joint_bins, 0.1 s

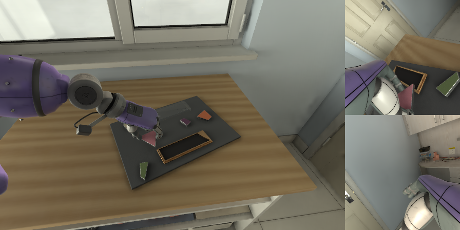R joints 61 130 12 138 -94 104 -15, 353 -408 436, 74 -30 -60, -38 -92 0, 96, tips 15 -12 123, 21 106 124, 4 106 125, -13 107 122. L joints 91 97 -78 128 94 -29 -37, 411 297 64, 23 5 -97, -55 83 -9, 27, tips 15 -15 124, 15 -71 126, 6 -44 69, -10 -40 61. Torso joints 325. Base. Head 35 42. Camera 181 48 452, 61 43 -67, 58 -82 0

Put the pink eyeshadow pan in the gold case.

128 128 128 128 128 128 128 255 128 128 128 128 128 128 128 128 128 128 128 128 132 108 135 114 139 107 99 33 128 128 128 128 128 128 128 128 128 128 128 128 128 128 128 128 128 128
